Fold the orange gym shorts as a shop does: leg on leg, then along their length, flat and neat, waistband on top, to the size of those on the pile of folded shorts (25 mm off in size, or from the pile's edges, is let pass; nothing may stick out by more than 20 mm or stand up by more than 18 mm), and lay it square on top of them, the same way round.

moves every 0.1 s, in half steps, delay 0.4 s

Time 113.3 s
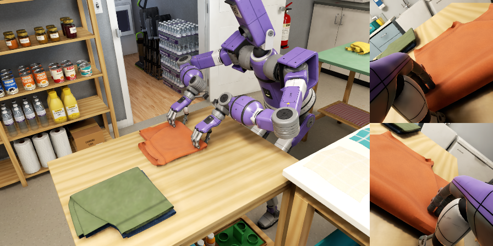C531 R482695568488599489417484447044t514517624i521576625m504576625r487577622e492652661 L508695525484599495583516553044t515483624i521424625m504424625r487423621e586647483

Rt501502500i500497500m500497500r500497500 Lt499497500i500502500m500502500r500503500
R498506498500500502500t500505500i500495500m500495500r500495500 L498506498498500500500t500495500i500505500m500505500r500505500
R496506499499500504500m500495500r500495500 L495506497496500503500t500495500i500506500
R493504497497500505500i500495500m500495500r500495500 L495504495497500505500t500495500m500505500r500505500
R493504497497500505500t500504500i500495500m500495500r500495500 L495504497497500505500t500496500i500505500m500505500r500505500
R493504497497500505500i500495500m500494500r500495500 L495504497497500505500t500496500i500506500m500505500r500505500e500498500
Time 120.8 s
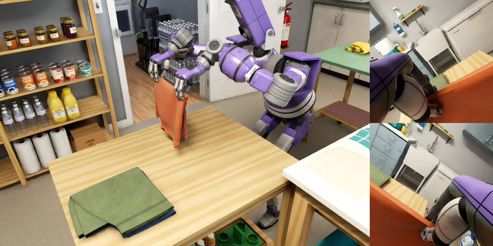C531 R462628555475595480420469449005t516528624i521549625m504549625r487548622e484624644 L488628512472595487580531551005t516470624i522450625m504450626r487452622e578614486

hold
hold
hold
hold
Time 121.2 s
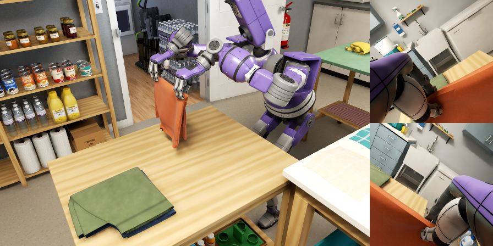C531 R462628555475595480420469449005t516528624i521549625m504549625r487548622e484624644 L488628512472595487580531551005t516470624i522450625m504450626r487452622e578614486

hold
hold
B499499501
B499497504
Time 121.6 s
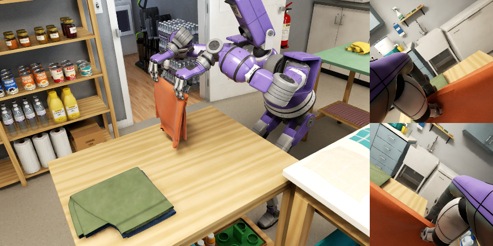C531 R462628555475595480420469449005t516528624i521549625m504549625r487548622e484624644 L488628512472595487580531551005t516470624i522450625m504450626r487452622e578614486

R500498502 B498495507
B498493510
B497490513
B496488516
B495486519
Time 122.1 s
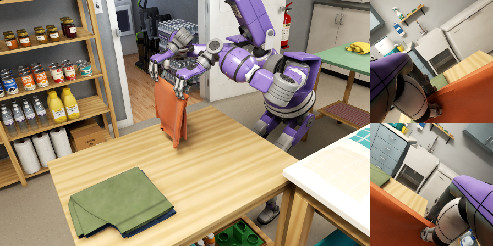C531 R462628554475595480420469448005t516528624i521549625m504549625r487548622e484624644 L489628512472595487580531551005t516470624i522450625m504450626r487452622e579614487

B495484522
B495481525
B494479527
B494478529
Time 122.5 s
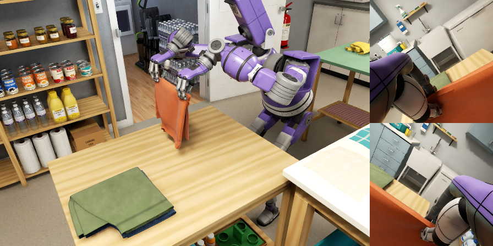C531 R463628553476595479422469445005t516528624i521549625m504549625r487548622e481624644 L491628512472595485578531554005t516470624i522450625m504450626r487452622e583614490

B493476533
B493474535
B492472538
B491470540
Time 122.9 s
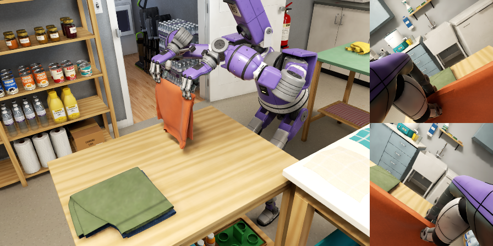C531 R464628551478595478427469440005t516528624i521549625m504549625r487548622e476624642 L496628511473595484574531560005t516470624i522450625m504450626r487452622e589614497

B491468542
B491467544
B491465546
B490464548
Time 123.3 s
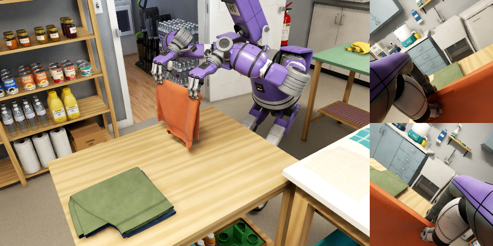C531 R467628547480595476433469432005t516528624i521549625m504549625r487548622e469624639 L502628511475595481567531567005t516470624i522450625m504450626r487452622e597614507

B489462551
B489461552
B489460553
B490460553
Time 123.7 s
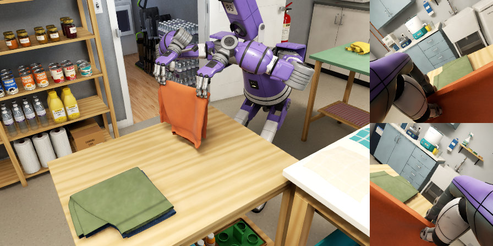C531 R471628544483595473442469425005t516529624i521549625m504549625r487548622e461624635 L511628512478595478558531575005t515470624i522450625m504450626r487452622e605614520

B489459555
B489458557
B489457557
B489457557
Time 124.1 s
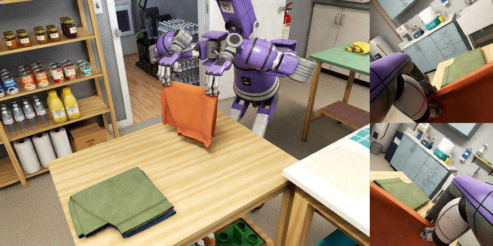C531 R477628540487595471454469417005t516529624i521549625m504549625r487548622e453624629 L520628515481595475547531583005t515470624i522451625m504450626r487452622e613614537

B488456558
B488456558
B488456558
B489457558
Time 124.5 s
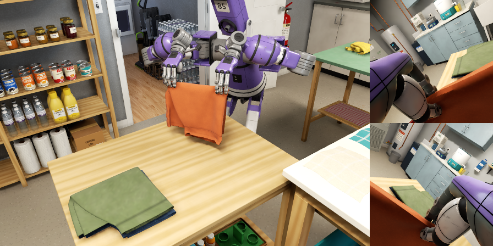C531 R483628537492595469468469411005t516529624i521549625m504549625r487548622e445624621 L530628519485595472533531589005t515470624i522451625m504450626r487452622e617614556

B489457558
B489456558
B488456558
B488457557
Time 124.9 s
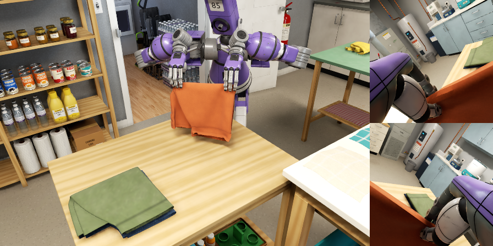C531 R489628535497595469483469407005t516529624i521549625m504549625r487548622e438624611 L539628526490595470517531593005t515470624i522451625m504450626r487452622e619614576

B489459555
B489459555
B489460554
B490461551
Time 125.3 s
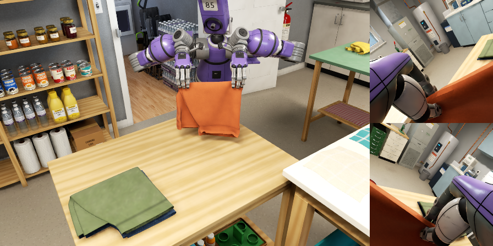C531 R496628534503595469499469405005t516529624i521549625m504549625r487548622e434624601 L546628533495595469502531595005t515470624i522451625m504450626r487452622e618614596

B490461551
B490463549
B490465547
B490466546
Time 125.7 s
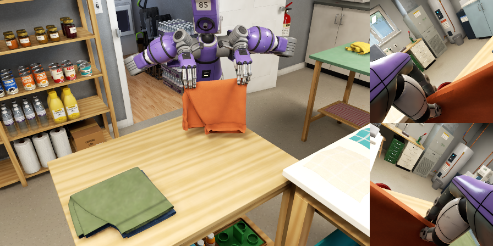C531 R503628534507595469514469406005t516529624i521549625m504549625r487548622e431624591 L553628541500595469487531594005t515470624i522451625m504450626r487452622e613614614

B491468543
B491469542
B492471539
B492472537
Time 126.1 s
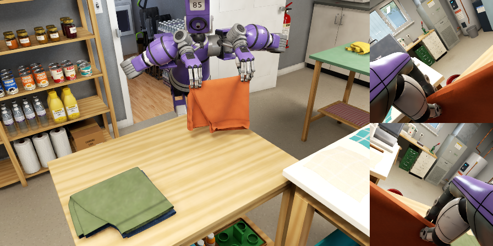C531 R509628536512595471527469409005t516529624i521549625m504549625r487548622e429624581 L557628549505595469474531591005t515470624i522451625m504450626r487452622e607614629

B493474534
B493476531
B494478529
B494481527
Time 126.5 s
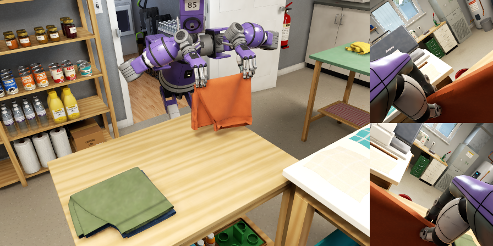C531 R514628537515595472537469413005t516529624i521549625m504549625r487548622e429624573 L560628556508595470464531588005t515470624i522451625m504450626r487452622e600614642

B495483524
B495485521
B496486518
B497489515
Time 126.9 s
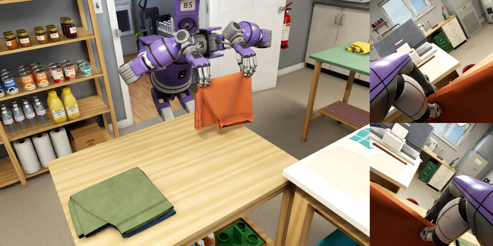C531 R517628538517595474545469416005t516529624i521549625m504549625r487548622e430624568 L561628561511595471456531584005t515470624i522451625m504450626r487452622e594614650

B497491512
B498493509
B498495506
hold
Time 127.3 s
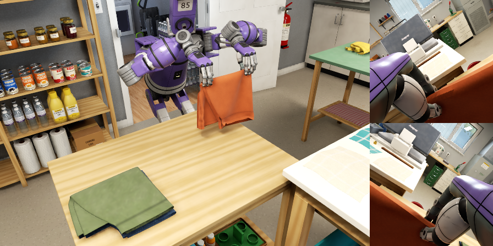C531 R519628540519595475550469419005t516529624i521549625m504549625r487547622e430624564 L562628565513595471451531581005t515470624i522451625m504450626r487452622e590614655

hold
hold
hold
hold
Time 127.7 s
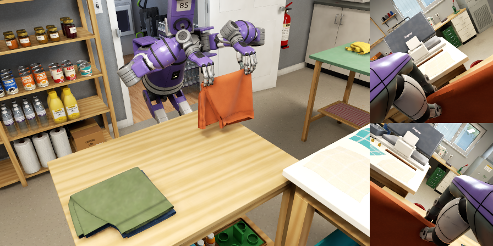C531 R520628540520595475551469420005t516529624i521549625m504549625r487547622e430624563 L563628567513595472449531580005t515470624i522451625m504450626r487452622e589614657

hold
hold
hold
hold
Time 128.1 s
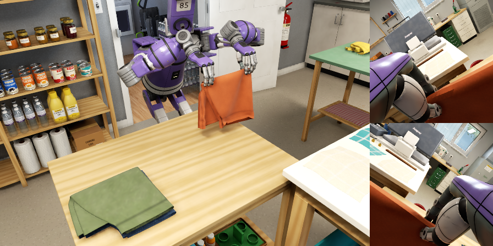C531 R520628540520595475551469420005t516529624i521549625m504549625r487547622e430624563 L563628567513595472449531580005t515470624i522451625m504450626r487452622e589614657

hold
hold
hold
hold
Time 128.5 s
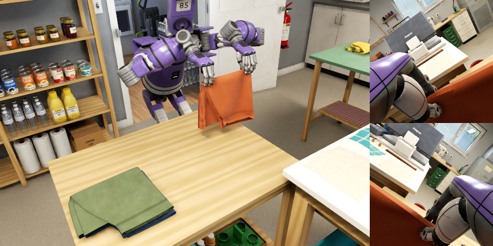C531 R520628540520595475551469420005t516529624i521549625m504549625r487547622e430624563 L563628567513595472449531580005t515470624i522451625m504450626r487452622e589614657

hold
B500499500
B501497500
B501494500
B502490500
B502487500
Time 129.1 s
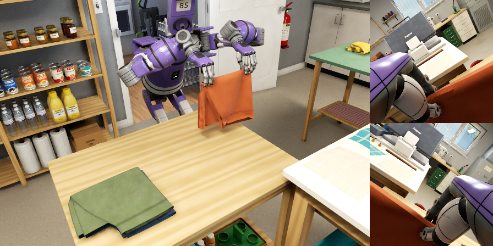C531 R520628540520595475551469420005t516529624i521549625m504549625r487547622e430624563 L563628567513595472449531580005t515470624i522451625m504450626r487452622e589614657

B503485501
B503482501
B504479501
B504477500
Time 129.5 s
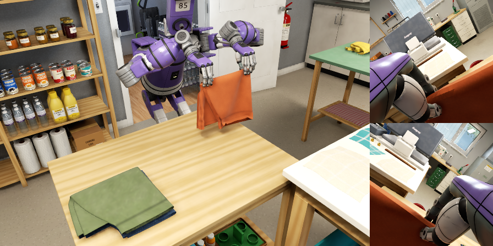C531 R518628538520595475551469420005t516529624i521549625m504549625r487547622e428624560 L561628565513595472449531580005t515470624i522451625m504450626r487452622e586614654

B505475500
B505473500
B506470501
B506468501
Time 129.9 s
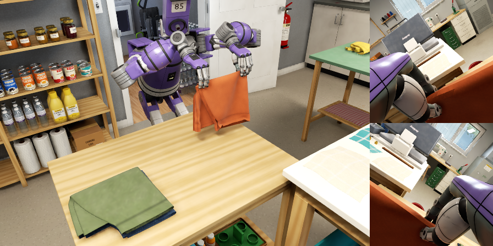C531 R513628533520595475552469420005t516529624i521549625m504549625r487547622e422624554 L555628560513595472449531580005t515470624i522451625m504450626r487452622e580614649

B506465501
B506464501
B507463501
B507461501
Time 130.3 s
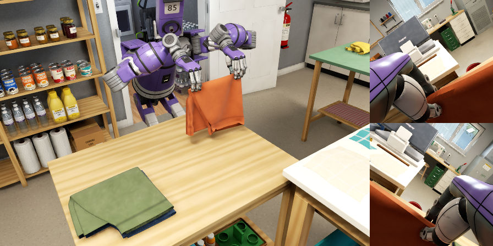C531 R505628525520595475552469420005t516529624i521549625m504549625r487547622e414624546 L547628552513595472449531580005t515470624i522451625m504450626r487452622e571614641

B507460501
B508459501
B508459501
B508458501
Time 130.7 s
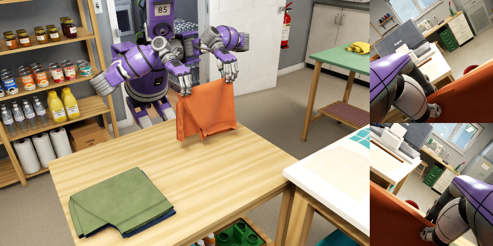C531 R494628515520595475552469421005t516529624i521549625m504549625r487547622e403624535 L536628542514595472449531580005t515470624i522451625m504450626r487452622e560614630

B507458501
B508457501
B508457501
B508458501
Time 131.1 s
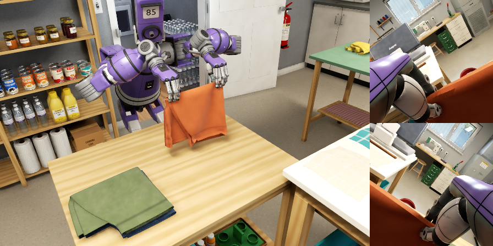C531 R482628503520595475552469421005t516529624i521549625m504549625r487547622e391624523 L524628530514595472449531580005t515470624i522451625m504450626r487452622e548614619

B507459501
B507459501
B507460501
B508460501
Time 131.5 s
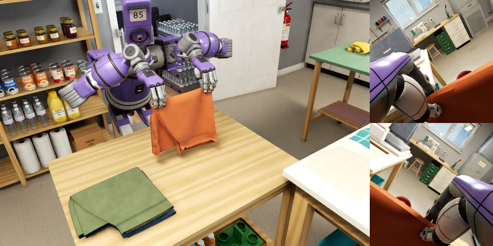C531 R469628491520595476552469421005t516529624i521549625m504549625r487547622e378624511 L512628518514595472448531580005t515470624i522451625m504450626r487452622e535614607

B508461500
R500500500 B507463500
B506465501
B506468501
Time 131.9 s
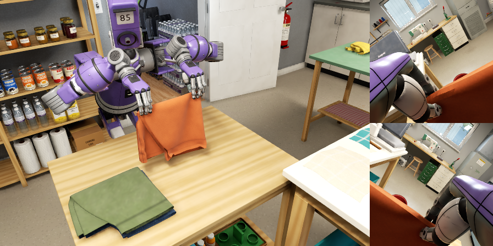C531 R458628479520595476553469421005t516529624i521549625m504549625r487547622e366624499 L500628506514595472448531580005t515470624i522451625m504450626r487452622e523614595

B506469501
B505471501
B505473501
B504475500
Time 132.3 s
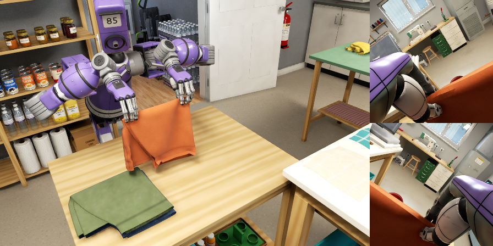C531 R447628469520595476553469421005t516529624i521549625m504549625r487547622e356624489 L489628496514595472448531579005t515470624i522451625m504450626r487452622e513614585

B504478500
B504480500
B503483501
B503485501
